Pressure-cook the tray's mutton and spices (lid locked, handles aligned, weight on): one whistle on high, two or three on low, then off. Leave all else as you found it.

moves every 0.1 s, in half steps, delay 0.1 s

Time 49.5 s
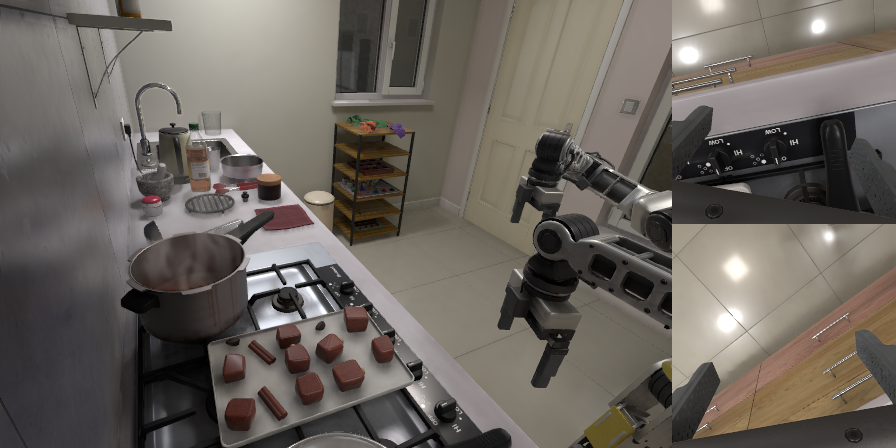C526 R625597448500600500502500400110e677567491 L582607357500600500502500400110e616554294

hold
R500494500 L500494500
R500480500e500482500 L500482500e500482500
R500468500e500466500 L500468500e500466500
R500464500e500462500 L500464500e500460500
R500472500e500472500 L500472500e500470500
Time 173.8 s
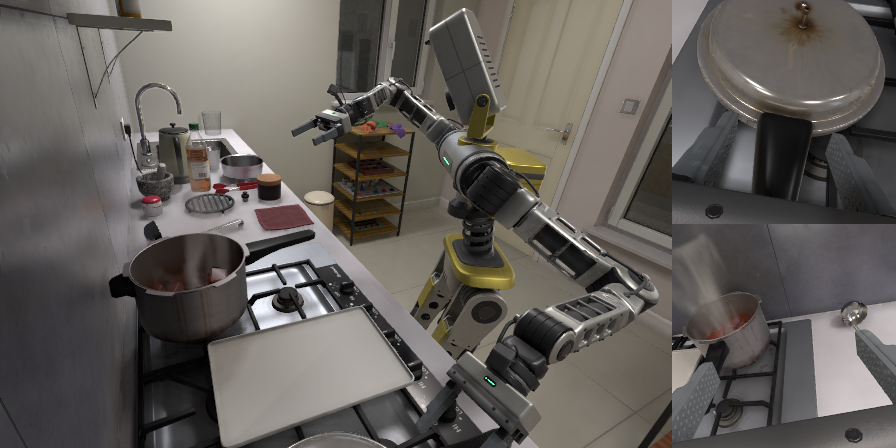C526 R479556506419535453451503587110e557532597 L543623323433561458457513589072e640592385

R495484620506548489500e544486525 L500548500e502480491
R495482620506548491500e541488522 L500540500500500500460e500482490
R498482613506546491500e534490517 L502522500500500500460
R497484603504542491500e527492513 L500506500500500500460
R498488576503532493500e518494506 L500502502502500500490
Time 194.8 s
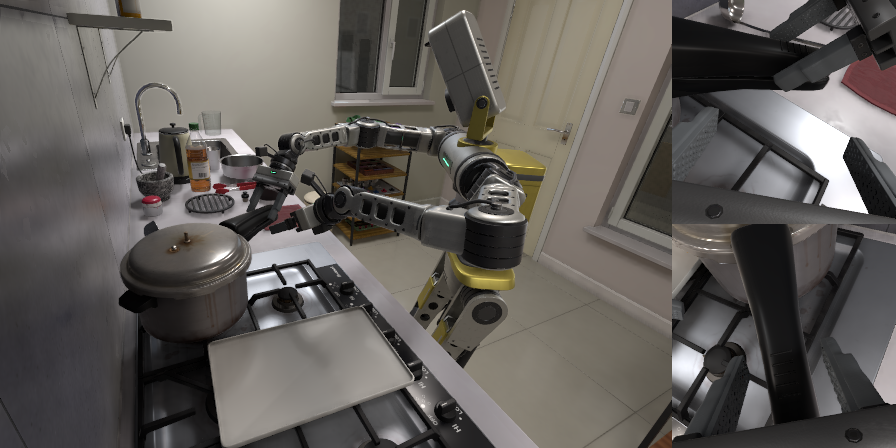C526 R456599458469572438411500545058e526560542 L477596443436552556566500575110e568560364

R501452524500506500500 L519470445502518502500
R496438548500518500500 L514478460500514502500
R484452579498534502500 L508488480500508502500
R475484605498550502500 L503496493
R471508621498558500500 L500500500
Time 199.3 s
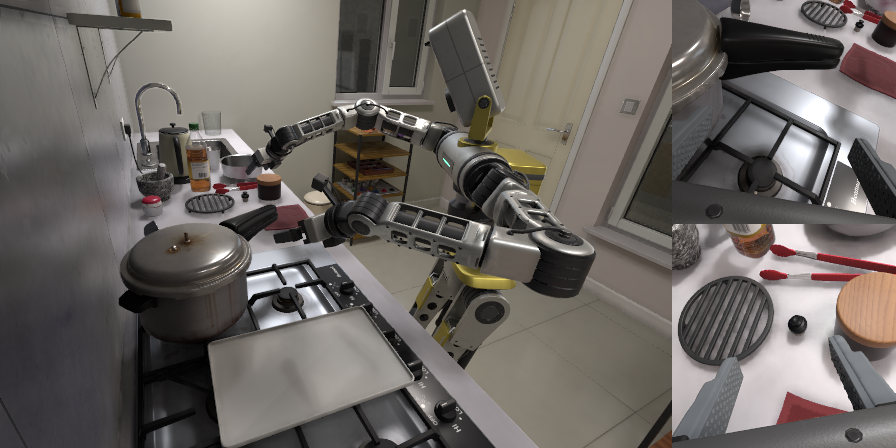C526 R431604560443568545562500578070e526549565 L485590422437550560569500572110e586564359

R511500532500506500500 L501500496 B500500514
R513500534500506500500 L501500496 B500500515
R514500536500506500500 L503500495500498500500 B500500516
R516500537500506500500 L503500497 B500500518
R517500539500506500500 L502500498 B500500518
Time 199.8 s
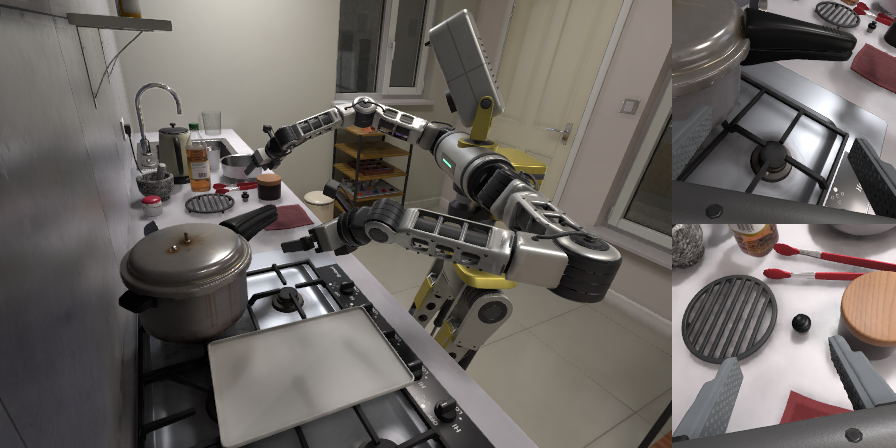C526 R431604559442568545562500579070e524548567 L490590413434550556564500577110e595565358

R515500542500508500500 L501500496 B500500519
R516500546500508500500e511488524 B500500520
R518500547500508500500 L502500498500498500500 B500500520
R519500549500508500500 L503500497 B500500520
R520500553500508500500 B500500521
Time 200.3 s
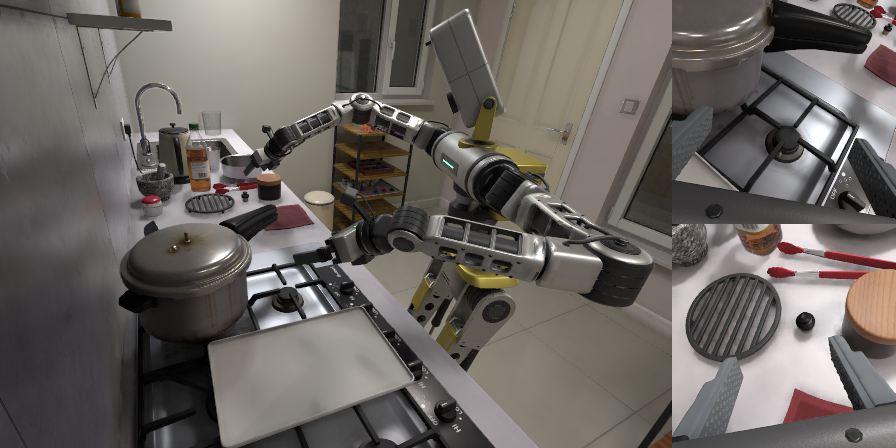C526 R431604558442568545561500579070e522545568 L496590404429550550558500582110e606565358

R519498551500508500500 L502500498 B500500522
R520500553500508500500 B500500523
R520500555502508500500 L502502498 B500500523
R522500557500510500500 L502500498 B500500523
R522500557500510500500 B500500524
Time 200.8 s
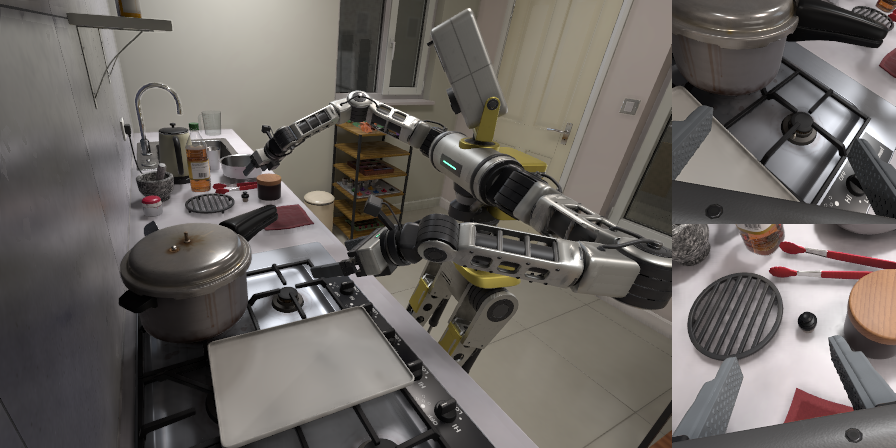C526 R430604558442568544561500580070e520544571 L505590394425550544550500586110e618566358

R521500559500510500500 L502500500 B500500524
R521500559500510500500 L502500500 B500500524
R523502561500510498500e520494535 B500500525
R523500561500510500500 L500500500500498500500 B500500525
R523500561500510500500 B500500525
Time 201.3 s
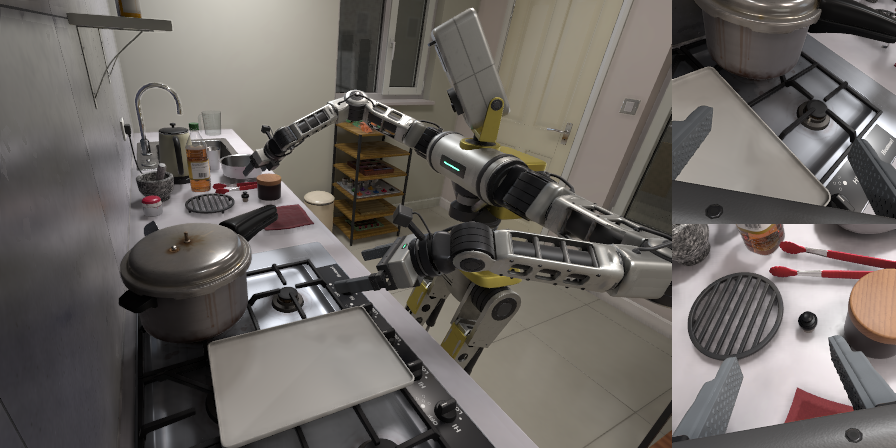C526 R430604557442568544561500580070e517544573 L514590385421550536542500591110e631566360

R524500562500510500500 B500500525
R524500562502510500500 L500500500 B500500525
R524498562502510500500 B500500524
R524500562500510500500 B500500524
R524500564500510500500 B500500524
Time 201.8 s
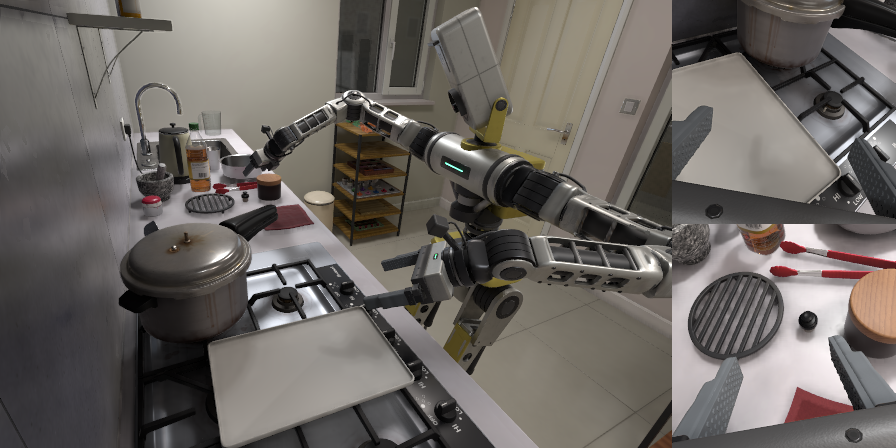C526 R430604557442568544561500580070e516545576 L525590376418550528532500595110e643566363

R524500562500510500500 B500500525
R523500559500510500500 B500500524
R521500559500510500500e526508535 B500500524
R521500561500510500500 L498500500 B500500523
R523500561500510500500 B500500523
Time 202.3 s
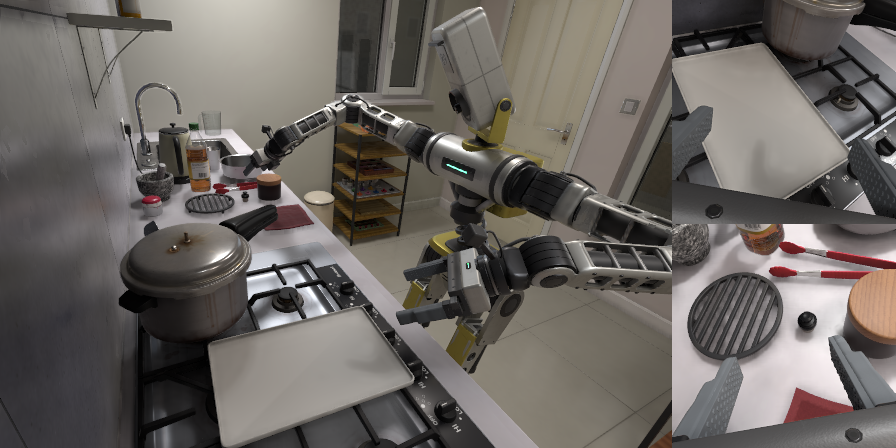C526 R430604557441568544560500580070e515549579 L536590369416550520523500597110e655566366

R523500561500510500500 L497500503500502500500 B500500522
R520500557500510500500 B500500522
R520500555502510500500 L498500500 B500500521
R522500555502510500500 B500500521
R521500553500508500500 L498500500 B500500520
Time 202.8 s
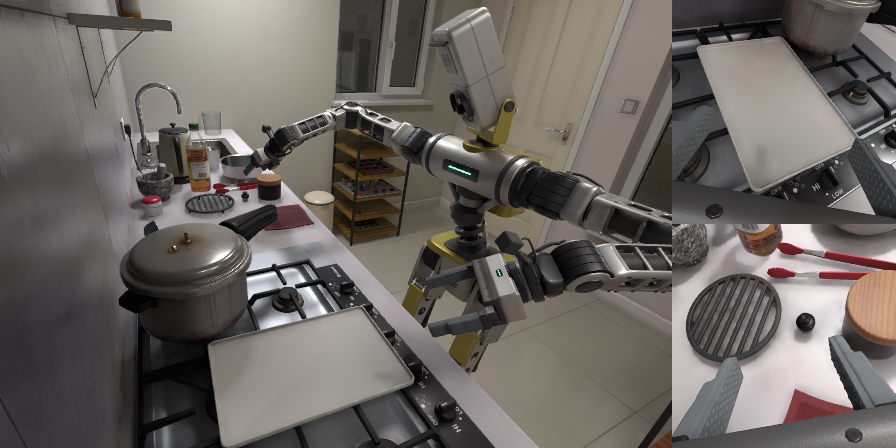C526 R431604558442568545561500579070e516557582 L545590364414550514516500599110e664566370

R519500551500508500500 B500500519
R519500551500508500500 L496500501 B500500519
R519500549500508500500 L496500501 B500500518
R516500546500508500500 B500500517
R516500546500508500500 L497500503500502500500 B500500516
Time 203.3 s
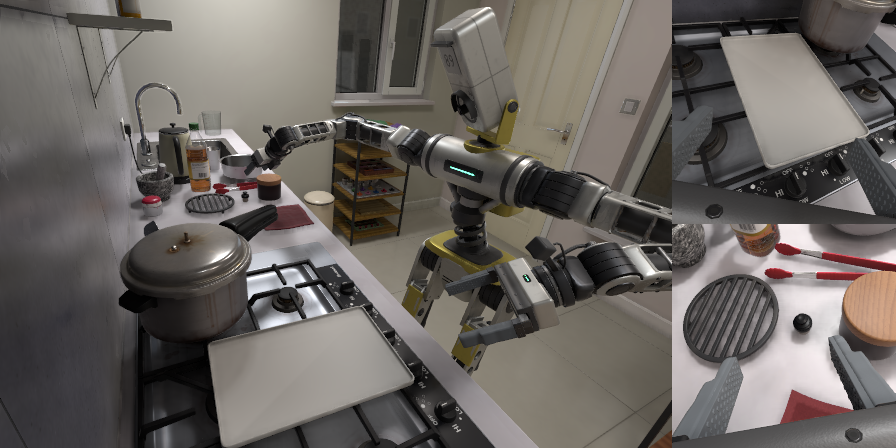C526 R431604559442568545561500579070e517568583 L554590359414550508509500600110e672565374

R517500543500508500500 B500500515
R517502539500506500500 L496500501 B500500514
R514500538500506500500e518538508 L496500501 B500500514
R514500536502506500500 L496500501 B500500513
R513500534500506500500 L496500501500502500500 B500500511
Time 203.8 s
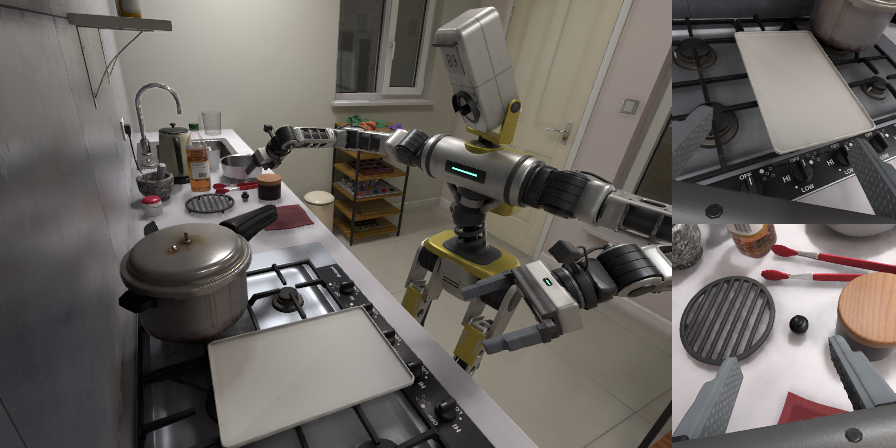C526 R431604561443568545562500578070e518578581 L560590357413550504504500600110e677565377

R513502534500506500500 L494500501 B500500510
R511500530500506500500 L495500503 B500500509
R509500525 L497500503 B500500509
R509500523500504500500e511522502 L496500501 B500500508
R509500521 L496500501500502500500 B500500506
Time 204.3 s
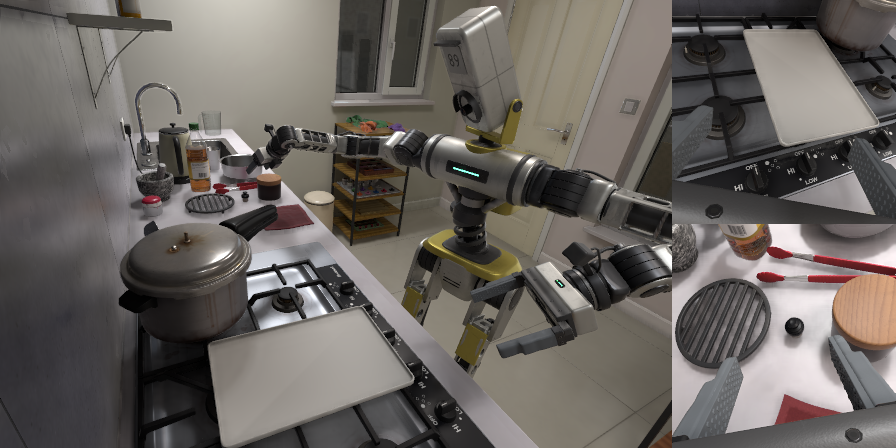C526 R432604562443568545563500578070e519584580 L564590356413550501501500600110e680564379

R506500519500504500500 L494500501 B500500504
R508500517 L495500503 B500500504
R505500513 L496500501
R504500509502502500500 L496500501 B500500502
R504502507 L494500501500502500500
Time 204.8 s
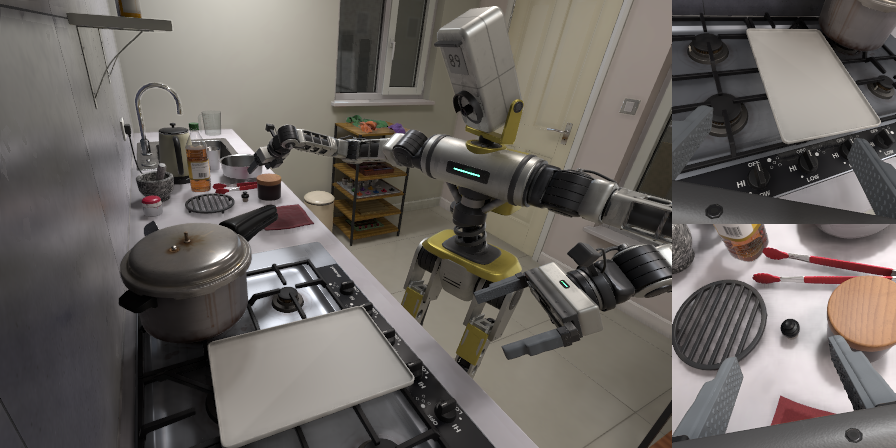C526 R433604564443568546563500577070e520587579 L565590355413550501501500600110e680564379

R501500506
R501500506 L496500501
hold
hold
R500500500
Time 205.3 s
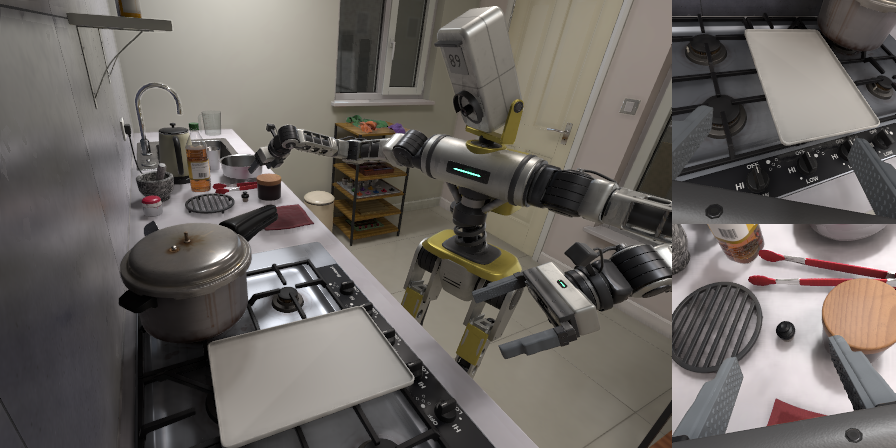C526 R433604565444568547564500577070e520587580 L564590356413550501501500600110e680563379

hold
hold
hold
hold
hold
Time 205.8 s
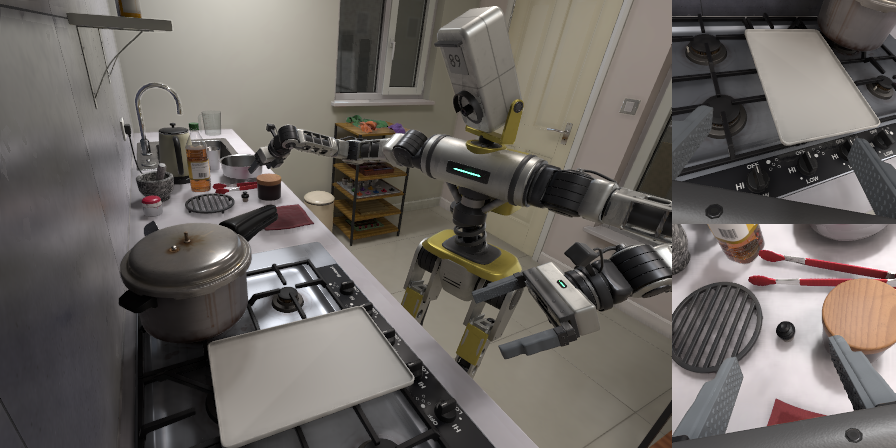C526 R433604565444568547564500577070e520587580 L564590356413550501501500600110e680563379

hold
hold
hold
hold
hold
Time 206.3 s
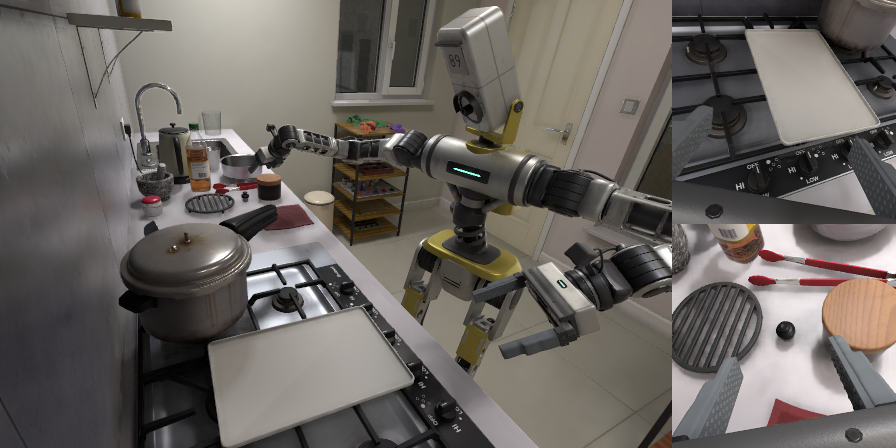C526 R433604565444568547564500577070e520587580 L564590356413550501501500600110e680563379

hold
hold
hold
hold
hold
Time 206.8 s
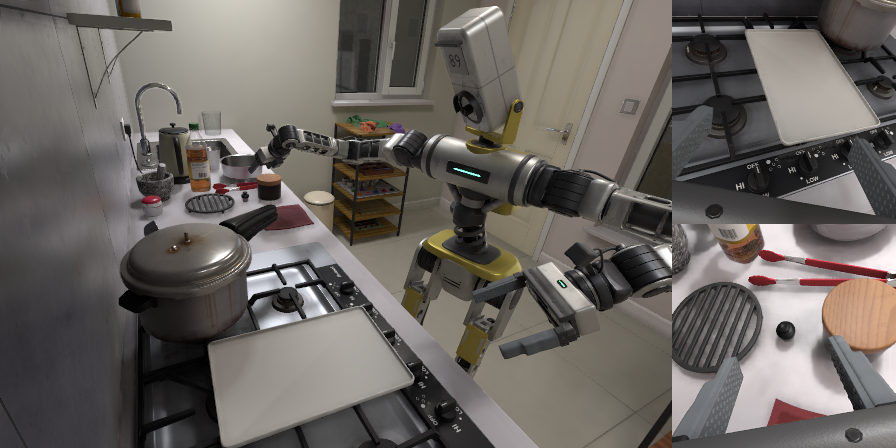C526 R433604565444568547564500577070e520587580 L564590356413550501501500600110e680563379

hold
hold
hold
hold
hold
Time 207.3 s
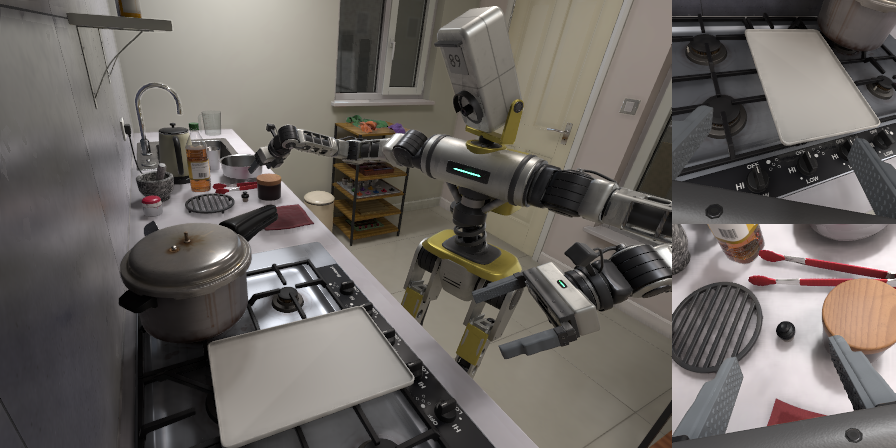C526 R433604565444568547564500577070e520587580 L564590356413550501501500600110e680563379

hold
hold
hold
hold
hold
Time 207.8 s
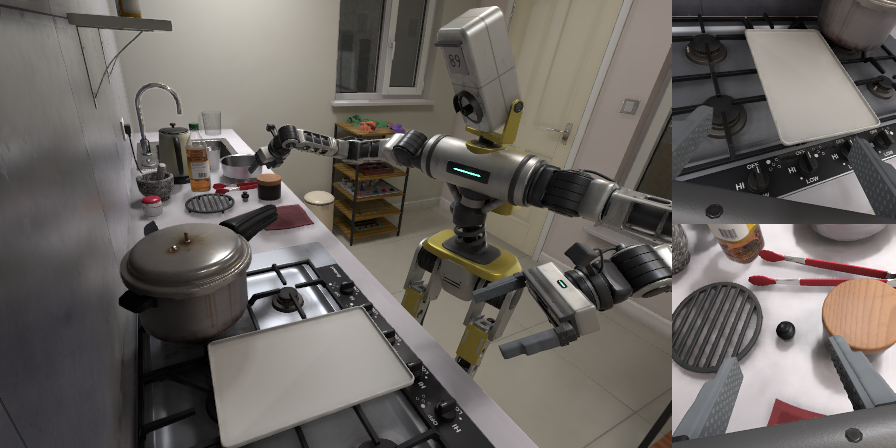C526 R433604565444568547564500577070e520587580 L564590356413550501501500600110e680563379

hold
hold
hold
hold
hold
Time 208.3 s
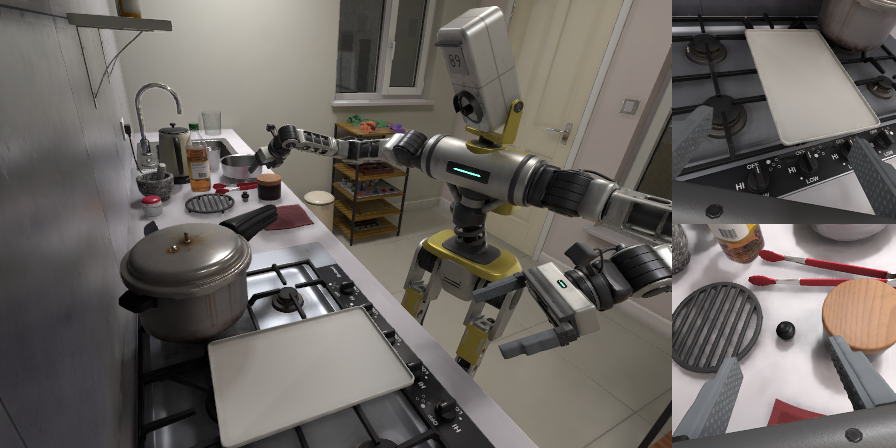C526 R433604565444568547564500577070e520587580 L564590356413550501501500600110e680563379

hold
hold
hold
hold
hold
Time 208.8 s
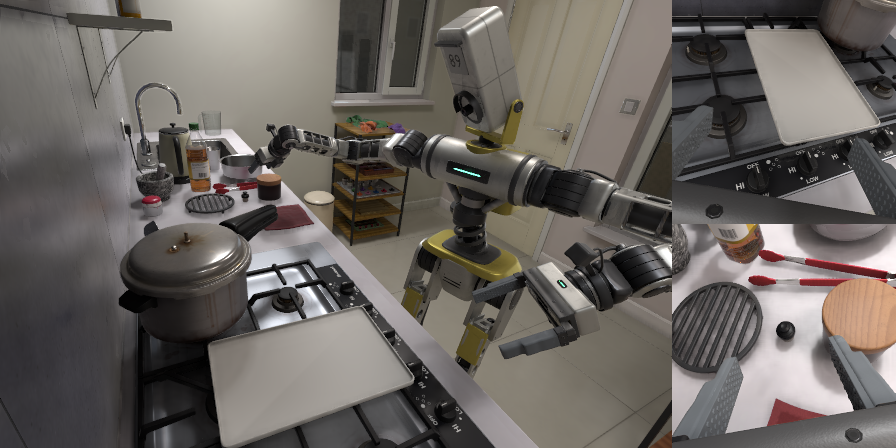C526 R433604565444568547564500577070e520587580 L564590356413550501501500600110e680563379

hold
hold
hold
hold
hold
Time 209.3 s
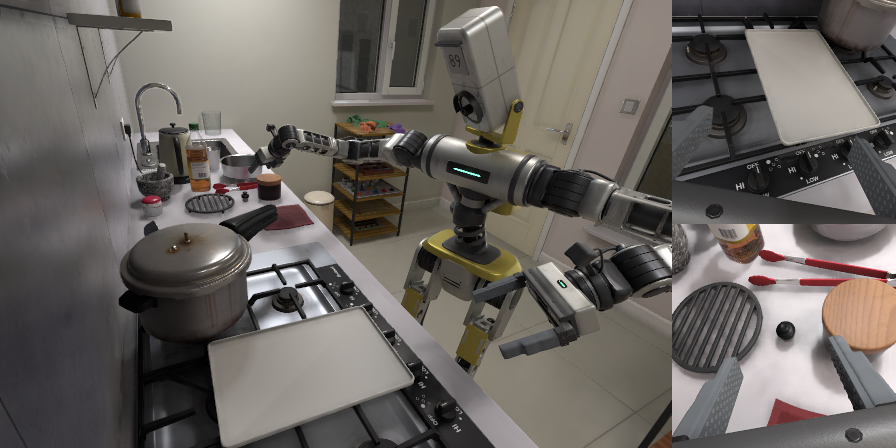C526 R433604565444568547564500577070e520587580 L564590356413550501501500600110e680563379

hold
hold
hold
hold
hold
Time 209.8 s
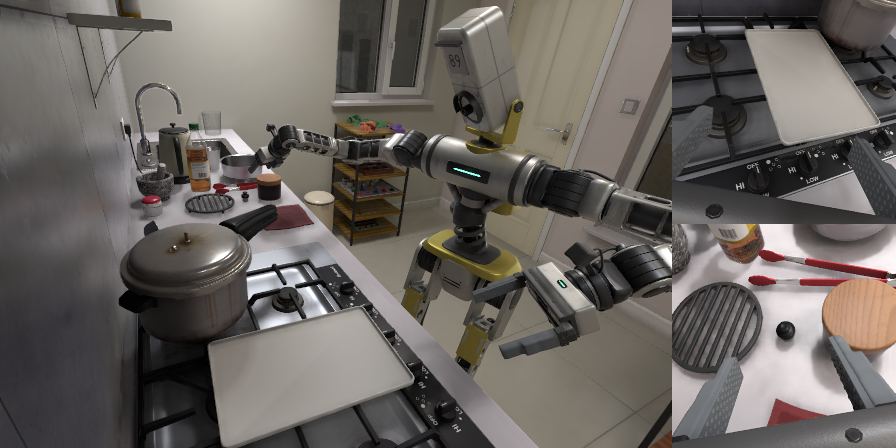C526 R433604565444568547564500577070e520587580 L564590356413550501501500600110e680563379

hold
hold
hold
R487512507500506500476e492482500
R472528514500514500500e481462498
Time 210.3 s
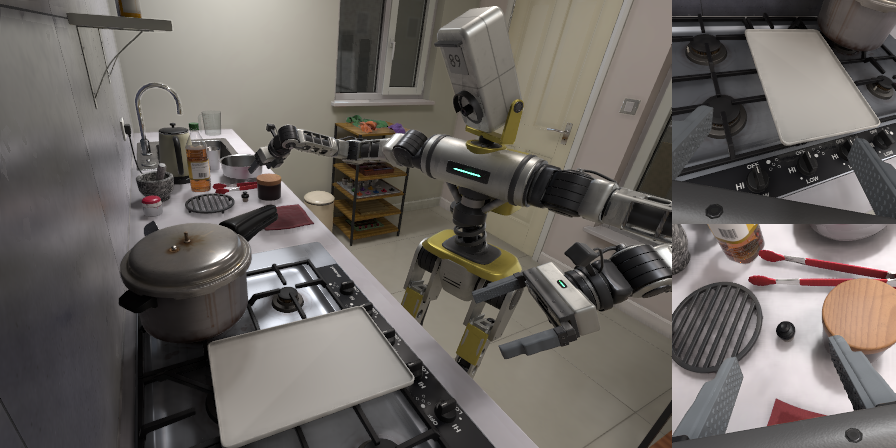C526 R433604565444568547564500577067e520586580 L564590356413550501501500600110e680563379

R454550522500522500500e463432489
R440562527500528500500e445414471
R448554523500524500500e447428460
R465534518498518502500
R484516510
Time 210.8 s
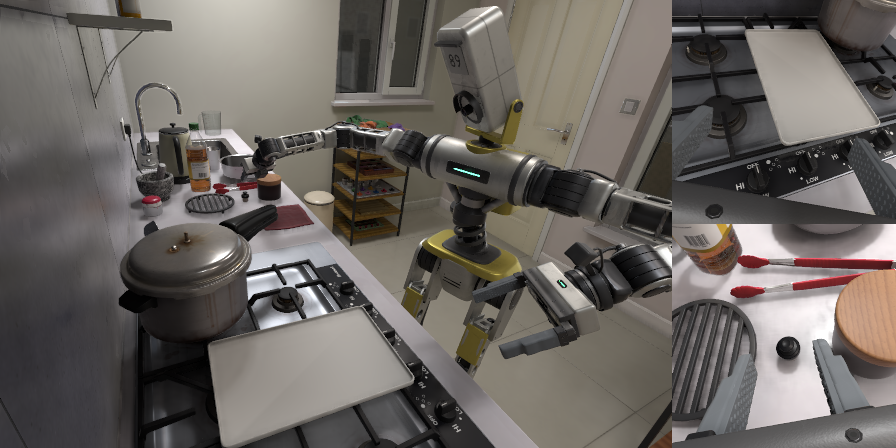C526 R421617571454568557578499563046e509570574 L564590356413550501501500600110e680563379

hold
hold
R500500498
hold
hold
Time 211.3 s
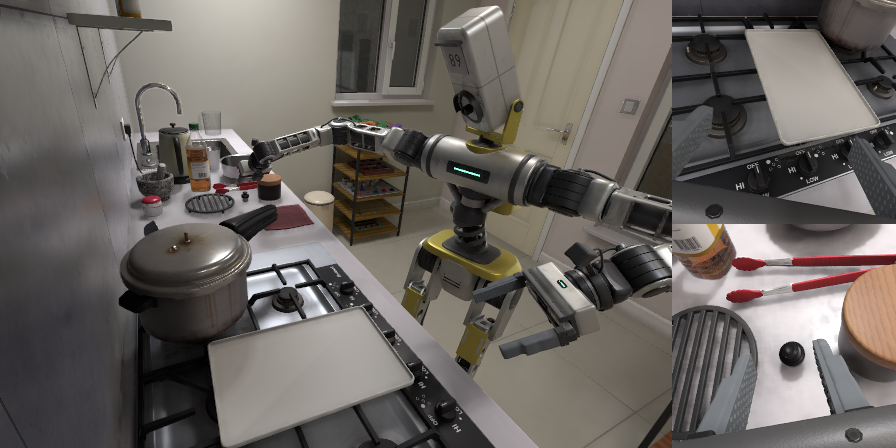C526 R419619572456568558580500560046e507567572 L564590356413550501501500600110e680563379

hold
hold
hold
hold
hold
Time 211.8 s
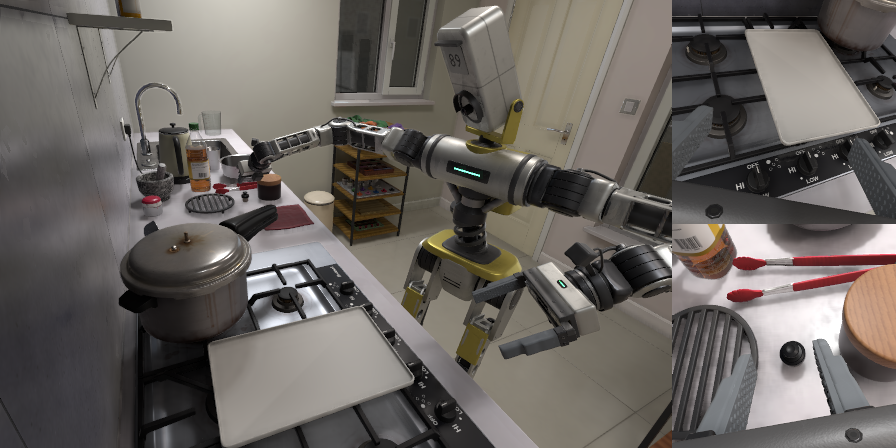C526 R419619572456568558580500560046e507567572 L564590356413550501501500600110e680563379

hold
hold
hold
hold
hold
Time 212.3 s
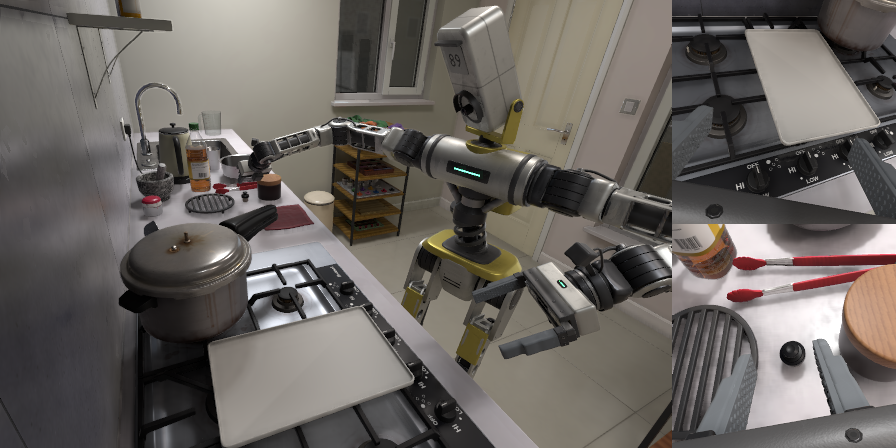C526 R419619572456568558580500560046e507567572 L564590356413550501501500600110e680563379

hold
hold
hold
hold
hold
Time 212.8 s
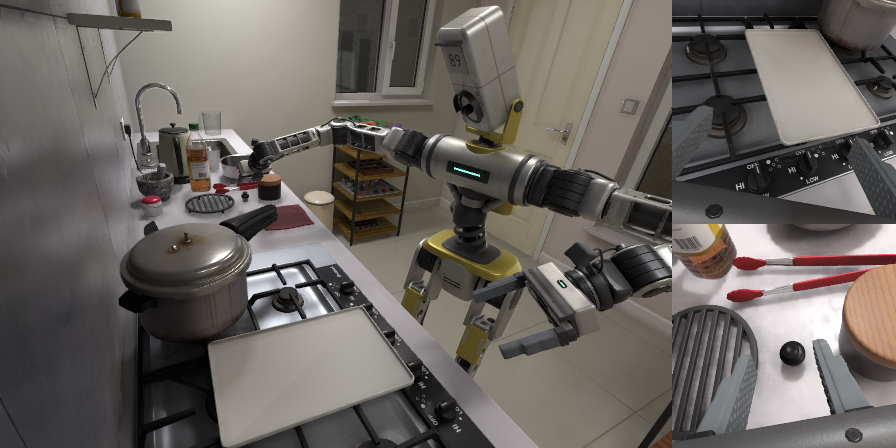C526 R419619572456568558580500560046e507567572 L564590356413550501501500600110e680563379

hold
hold
hold
hold
hold
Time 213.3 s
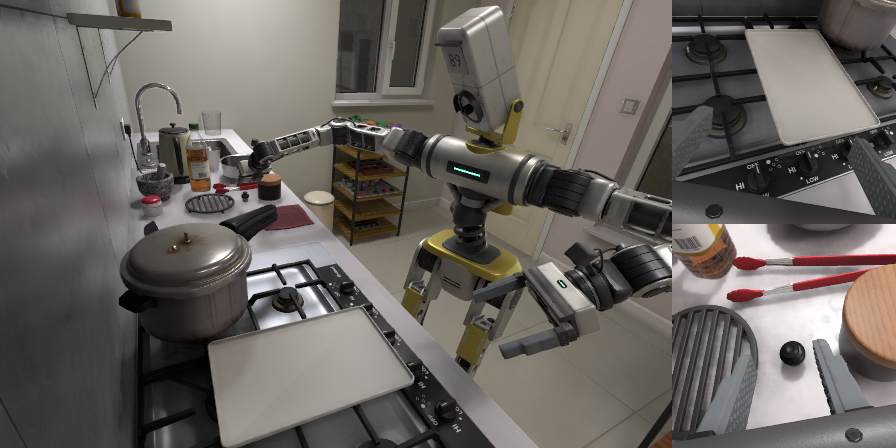C526 R419619572456568558580500560046e507567572 L564590356413550501501500600110e680563379

hold
hold
hold
hold
hold
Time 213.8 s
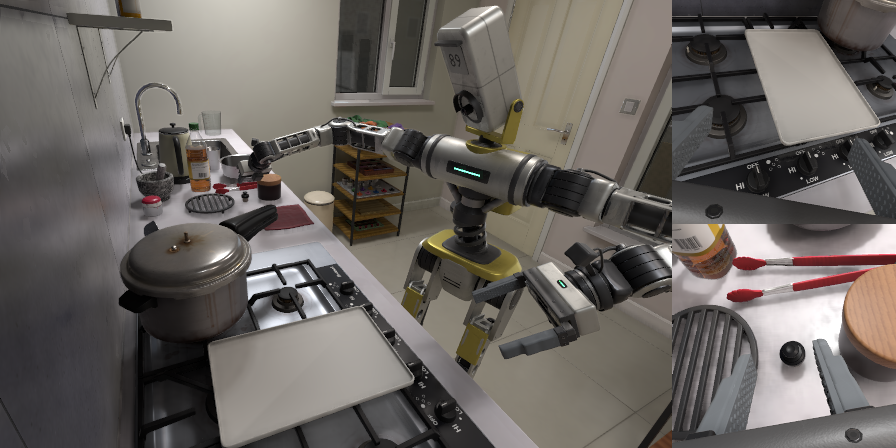C526 R419619572456568558580500560046e507567572 L564590356413550501501500600110e680563379

hold
hold
hold
hold
hold
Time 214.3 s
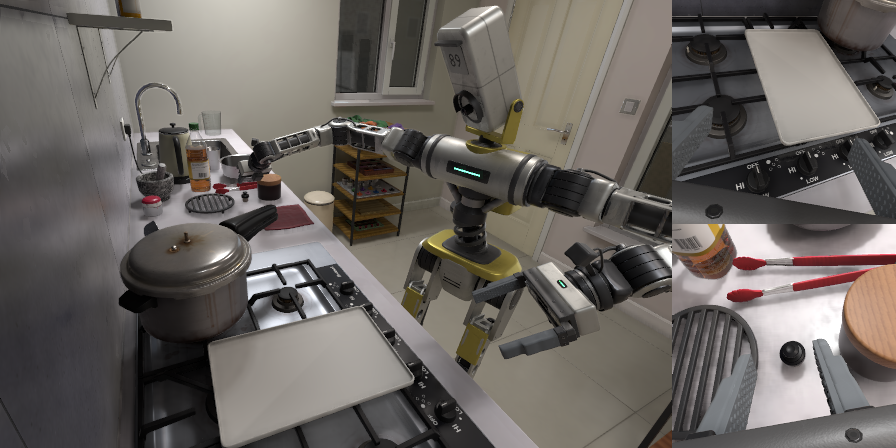C526 R419619572456568558580500560046e507567572 L564590356413550501501500600110e680563379

hold
hold
hold
hold
hold
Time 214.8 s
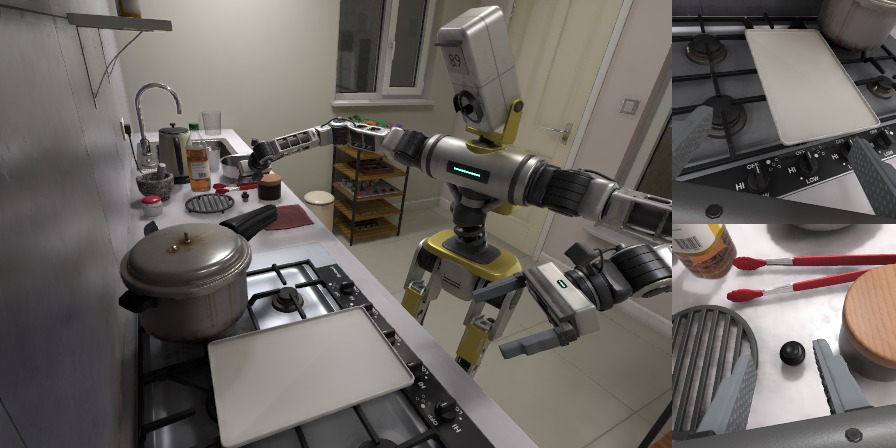C526 R419619572456568558580500560046e507567572 L564590356413550501501500600110e680563379

hold
hold
hold
R495518507
R490538512
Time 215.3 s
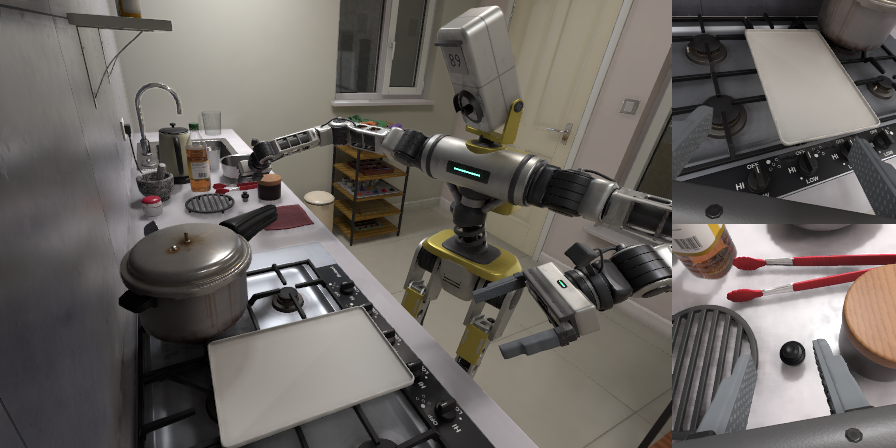C526 R419619572456568558580501560046e507567572 L564590356413550501501500600110e680563379

R487552515e484492481
R485558517e481500477 Le500504498
R485554517
R487546515
R490540512500500500500
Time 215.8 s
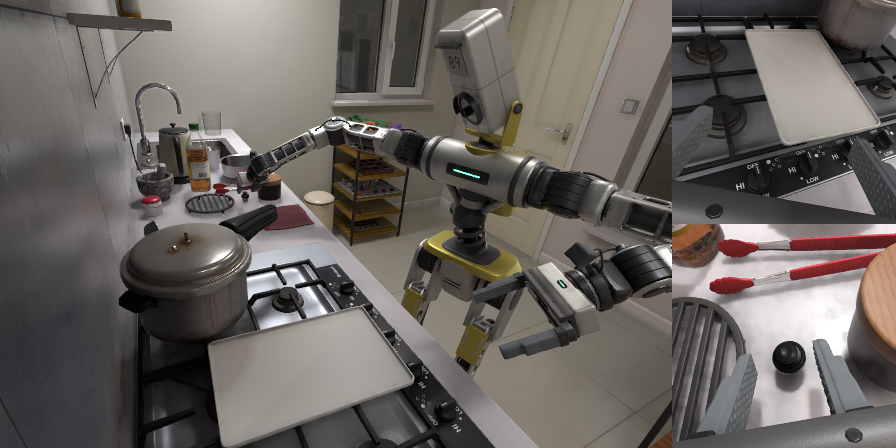C526 R416633577456568559580500560046e501566566 L564590356413550501501500600110e680564379

R492534512500500500495
R495520505
hold
hold
hold
